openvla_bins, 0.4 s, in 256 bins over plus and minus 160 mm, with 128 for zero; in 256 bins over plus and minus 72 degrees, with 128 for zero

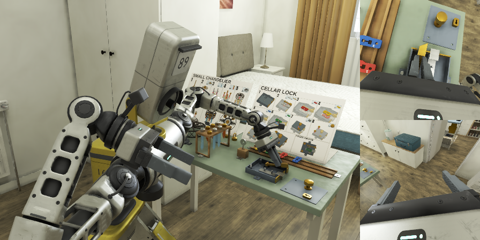R 10 87 580, 89 45 -1, -8 13 -99, 110. L 407 178 1286, 44 89 -10, -67 25 -70, 7. Base. Camera 652, 0 -94 -34

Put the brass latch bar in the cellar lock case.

128 128 128 128 128 128 255 129 131 127 144 122 145 0 128 128 128
